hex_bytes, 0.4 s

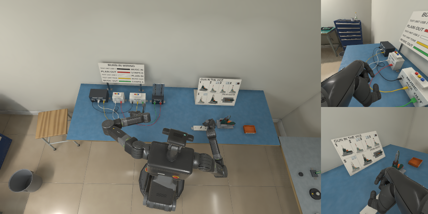R 493 1538 720, -35 77 54, 84 0 54, 10, tips 18 29 106, 18 65 108, 6 43 74, -10 40 66, -21 39 60. L -153 1527 801, -3 78 62, 100 0 5, 10, tips 18 -29 107, 18 -65 108, 7 -43 74, -10 -40 66, -22 -39 60. Base. Camera 1710, 5 87 49, 100 -5 0

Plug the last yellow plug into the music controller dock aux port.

done
